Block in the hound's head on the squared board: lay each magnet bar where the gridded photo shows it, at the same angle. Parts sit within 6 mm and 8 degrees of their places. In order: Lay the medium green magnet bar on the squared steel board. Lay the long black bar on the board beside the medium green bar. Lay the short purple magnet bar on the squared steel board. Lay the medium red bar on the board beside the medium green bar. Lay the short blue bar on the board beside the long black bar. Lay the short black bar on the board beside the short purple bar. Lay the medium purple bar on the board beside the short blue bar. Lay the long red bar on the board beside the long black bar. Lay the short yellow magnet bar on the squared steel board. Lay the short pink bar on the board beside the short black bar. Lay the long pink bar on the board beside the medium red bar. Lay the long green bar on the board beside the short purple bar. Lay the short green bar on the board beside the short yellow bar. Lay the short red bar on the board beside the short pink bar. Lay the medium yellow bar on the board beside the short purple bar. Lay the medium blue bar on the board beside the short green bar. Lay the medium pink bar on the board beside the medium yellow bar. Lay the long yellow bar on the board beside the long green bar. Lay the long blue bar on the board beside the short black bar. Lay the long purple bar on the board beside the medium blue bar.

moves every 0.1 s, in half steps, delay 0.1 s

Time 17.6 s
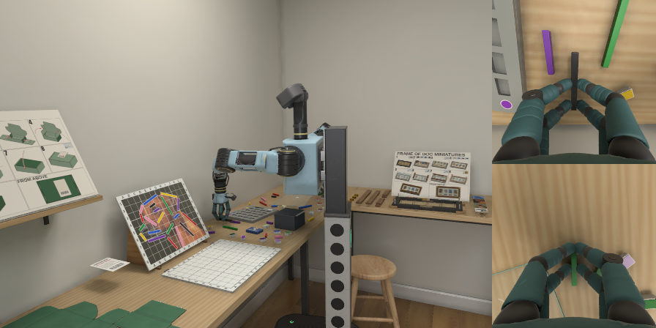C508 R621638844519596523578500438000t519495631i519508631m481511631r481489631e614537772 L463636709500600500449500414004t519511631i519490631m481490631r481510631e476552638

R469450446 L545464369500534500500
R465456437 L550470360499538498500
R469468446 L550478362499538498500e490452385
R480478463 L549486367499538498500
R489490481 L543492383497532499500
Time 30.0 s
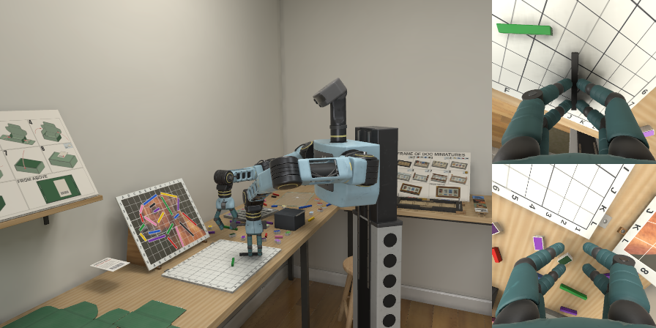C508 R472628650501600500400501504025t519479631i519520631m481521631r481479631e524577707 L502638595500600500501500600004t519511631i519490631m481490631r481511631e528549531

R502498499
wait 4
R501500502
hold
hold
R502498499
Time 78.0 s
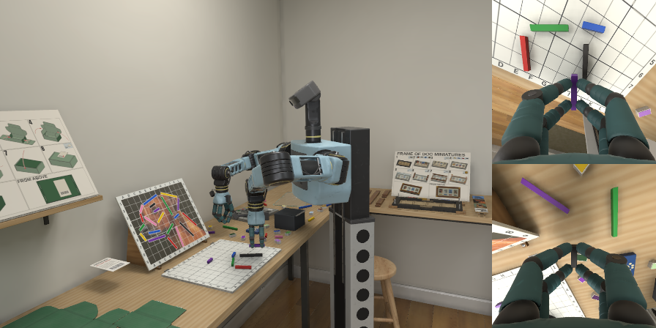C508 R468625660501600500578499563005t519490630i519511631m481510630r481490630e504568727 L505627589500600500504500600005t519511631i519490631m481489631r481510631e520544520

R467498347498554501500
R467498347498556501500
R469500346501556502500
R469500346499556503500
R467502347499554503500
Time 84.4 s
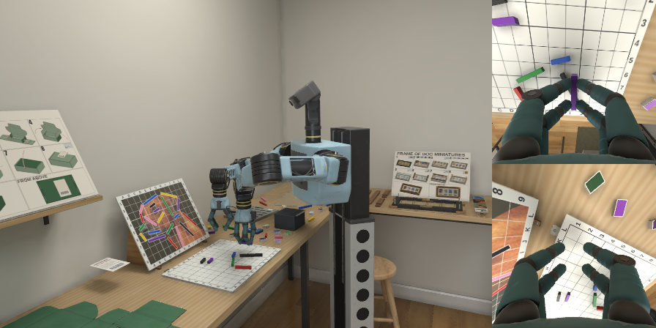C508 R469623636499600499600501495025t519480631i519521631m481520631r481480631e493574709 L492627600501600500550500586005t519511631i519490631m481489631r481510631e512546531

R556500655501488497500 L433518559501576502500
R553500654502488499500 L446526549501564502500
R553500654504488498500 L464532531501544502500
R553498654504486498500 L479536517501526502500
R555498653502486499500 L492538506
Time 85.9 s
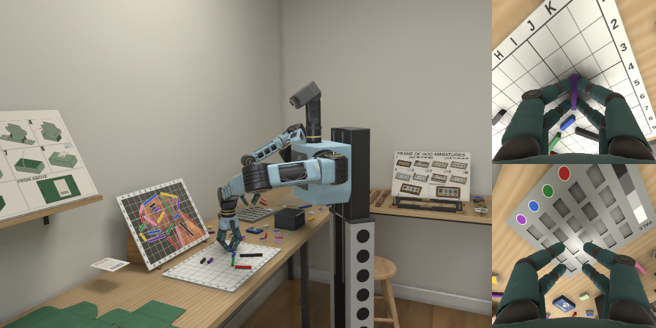C508 R501623736500600499597500522025t519480631i519521631m481520631r481480631e570535742 L477639613500600500589500545004t519511631i519490631m481489631r481510631e506556548

R552500653502486499500e525506492
R552504653502486499500e511512499
R552508653502488499500e501522506
R551518651503488501500
R550526647503488501500
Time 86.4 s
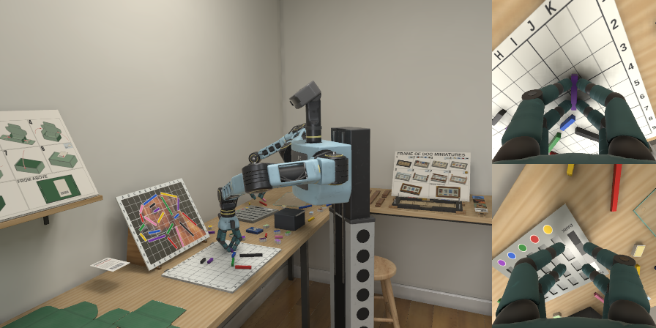C508 R512624769500600499595500531025t519480631i519521631m481520631r481480631e575536741 L477639613500600500589500545005t519511631i519490631m481489631r481510631e506556548

R544536630502488499500
R537542607502490499500
R523550571
R513550540504496500500
R504536518
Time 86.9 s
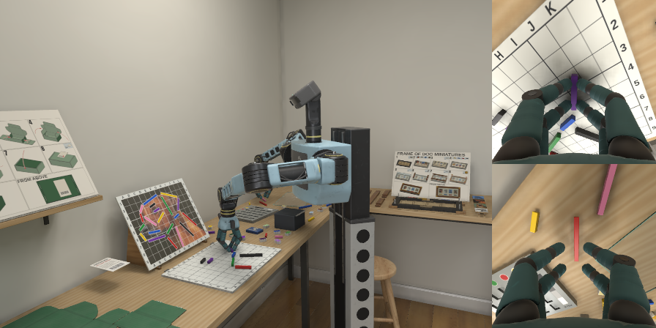C508 R521632795500600498592501538025t519480631i519521631m481520631r481480631e569544745 L477639613500600500589500545005t519511631i519490631m481489631r481510631e506556548

R500518504
hold
hold
hold
hold
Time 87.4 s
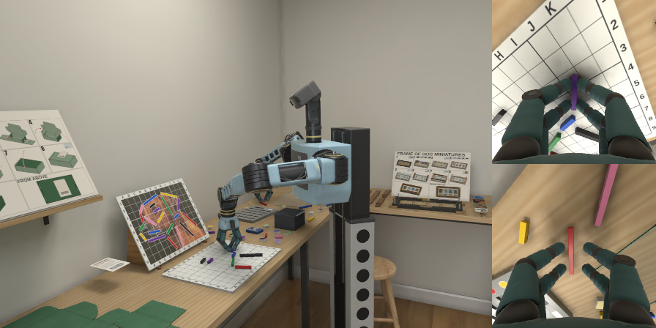C508 R522636798500600500592500539025t519480631i519521631m481520631r481480631e566546746 L477639613500600500589500545005t519511631i519490631m481489631r481510631e506556548

hold
R500498496
R501498493
hold
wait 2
R498512496t500503500i500497500m500498501r500503500 Li500506498m500507497
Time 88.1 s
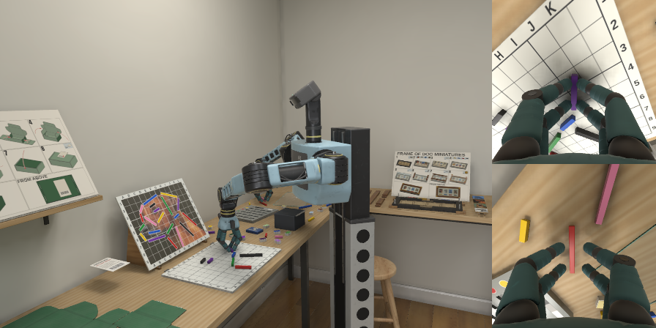C508 R522636797500600500592500539025t519480631i519521631m481520631r481480631e567546746 L477639613500600500589500545005t519511631i519490631m481489631r481510631e506556548

R496524495t500505500i500495500m500496501r500506500 L503500496t500498499i500503499m500503499r500497499
R496528495t500505500i500495500m500495500 Lt500501500i500499500m500499500r500501500
R499522498t500505500i500495500m500494500r500506500 L503496496t500503500i500497500m500497500r500503500
R501512497t500505500i500495500m500494500r500506500 L504484498t500505500i500495500m500495500r500504500
Rt500505500i500495500m500494500r500506500 L505468496t500509500i500490500m500491500r500509500
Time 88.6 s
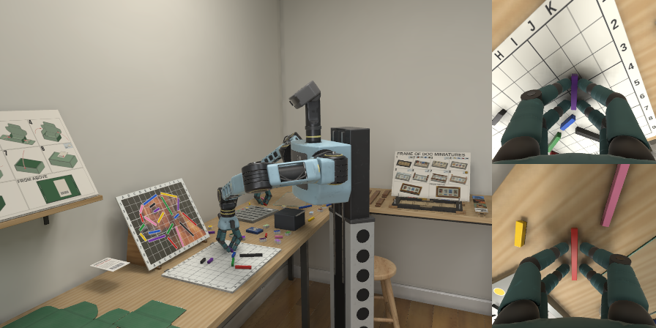C508 R521641797500600500592500539013t519486631i519515631m481515631r481486631e565548746 L477639613500600500589500545009t519513631i519488631m481487631r481512631e506556548

R504502498t500505500i500495500m500494500r500506500 L506452484t500507500i500492500m500493500r500507500
R502500499t500505500i500495500m500494500r500506500 L509442464r500505500e511458463
R502486499t500502499i500496498m500496498r500504498 L518438427
R500470496500500500500t500505497i500491496m500491496r500509496 L525438392
R490452480500498500500m500490495r500510495e522486494 L531442367
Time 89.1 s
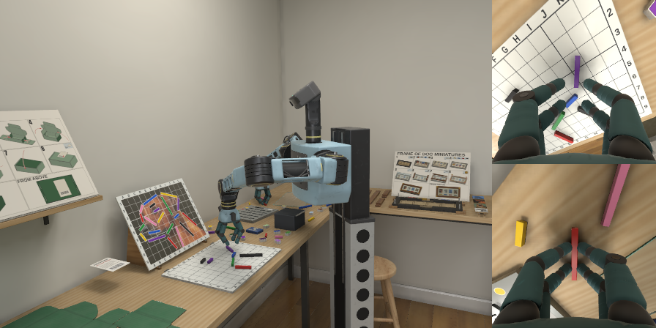C508 R520640797500600500592500539006t519490632i519512632m481511632r481489632e565548746 L478628606500600500589500545025t519521631i519480631m481480631r481520631e508550541

R475440454500492500500m500491496 L534448356
R448440416500484500500r500509496 L534456356
R429446386500478500500 L533462362
R418454364500472500500 L529470381
R420460354500472500500e498480496 L526478403
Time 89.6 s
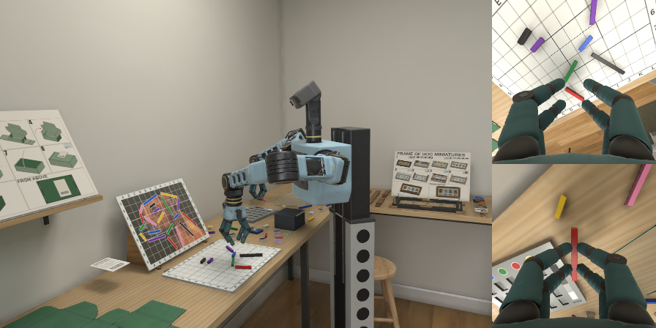C508 R511629782500600500588500547005t519490631i519511631m481511631r481490631e569542744 L485618576499600501589501545025t519521631i519479631m481480631r481520631e524543516

R424470350498470501500e489492501 L519486433
R429480350498470501500e480500505 L512494461
R435490349498470501500e467508510 L506496481
R441496348497470499500
R448498347497472499500
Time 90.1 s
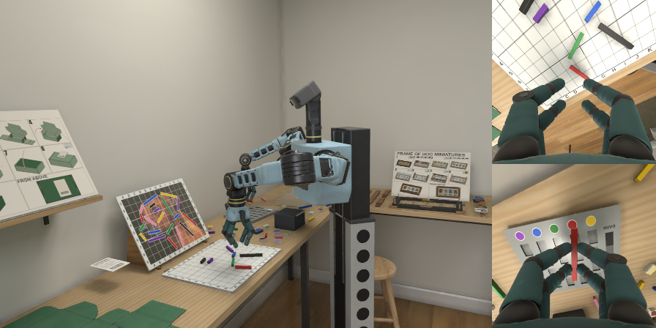C508 R496624751501600501576499565005t519490631i519511631m481511631r481490631e567540744 L488616565500600500589500545025t519521631i519479631m481480631r481520631e534543507

R454498347498472501500
R459498344498472501500 L502500499
R464498344498470501500
R470500343498470501500
R476500345498470501500
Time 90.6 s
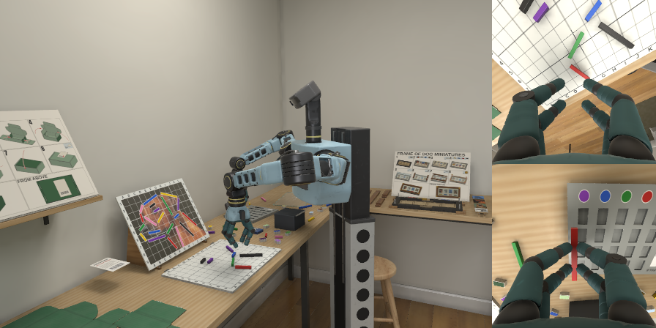C508 R486623718501600501560499580005t519490631i519511631m481511631r481490631e554544747 L488616565500600500589500545025t519521631i519479631m481480631r481520631e534543507

R484500343498472501500
R488498343498472501500
R494498343498472501500
R499498343498470501500e374566452
R507498341498470501500
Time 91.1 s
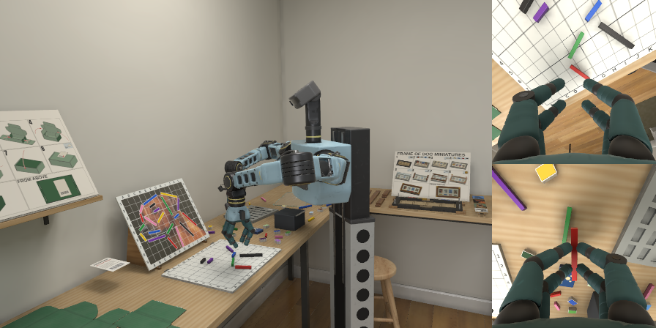C508 R482624684501600501541499591005t519490631i519511631m481511631r481490631e531556745 L488616565500600500589500545025t519521631i519479631m481480631r481520631e534543507

R511498341498470501500
R518498340498472501500
R523500337497472499500
R530502338497472499500
R536504338498470501500
